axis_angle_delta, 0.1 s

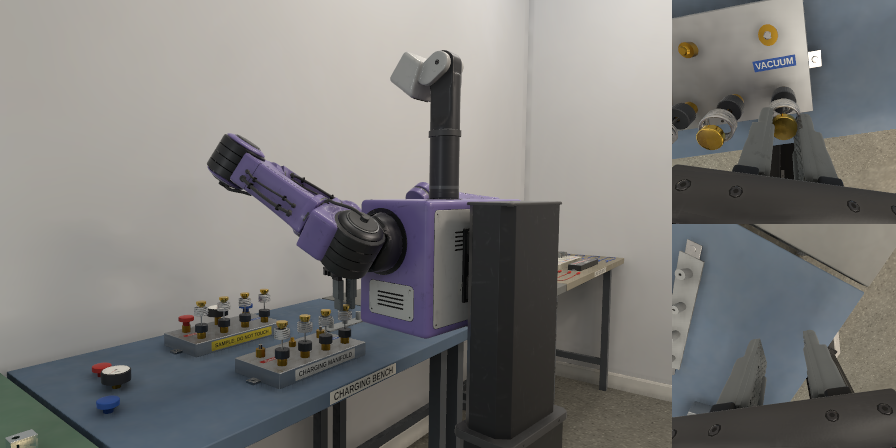R 377 -344 181, 0 0 -100, -73 -68 0, 38. L 319 26 130, 0 -1 -100, -23 -97 1, 23. Base. Camera -563 855 405, 74 -67 -6, -67 -74 0

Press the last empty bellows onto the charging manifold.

right position: 0.0 0.0 0.0
left position: 0.0 0.1 -0.1; rotation: 0.87 -0.41 0.27 0.2; gripper: 0.1
base: 0.0 0.0 0.0
